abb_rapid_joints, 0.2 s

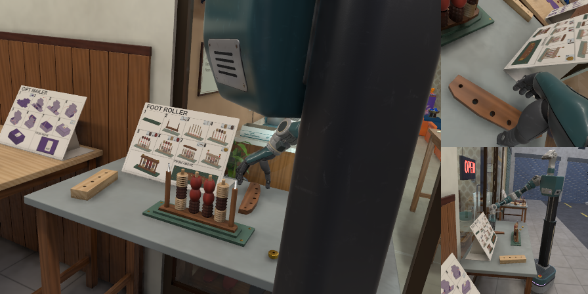R joints 37 37 -42 53 85 -53 -64, 591 -273 65, -2 -3 -100, 61 80 -3, 83, tips 15 -3 124, 21 95 125, 4 95 125, -13 96 122, -27 96 107. Torso joints 885. Base. Camera -362 272 504, 88 -38 -28, -36 -93 9
MoveAbsJ [36.5,37.3,-41.9,53.1,85.2,-53.4,-64.3], vmax, fine, tool0;
g_MoveTo 83.4;
Set_thumb [14.5,-2.9,124.3];
Set_index [21.4,95.5,125.3];
Set_middle [3.7,95.5,124.9];
Set_ring [-12.9,96.3,122.0];
Set_little [-27.3,95.8,106.7];
Set_torso [884.6];
Set_base [0.0,0.0,0.0];

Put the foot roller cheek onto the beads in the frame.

MoveAbsJ [36.8,36.5,-41.9,51.3,85.2,-53.3,-65.9], vmax, fine, tool0;
g_MoveTo 82.4;
Set_thumb [14.6,-1.3,124.3];
Set_index [21.4,94.1,125.3];
Set_middle [3.7,94.1,124.9];
Set_ring [-12.9,96.5,122.0];
Set_little [-27.5,95.4,106.8];
Set_base [0.1,0.1,0.0];
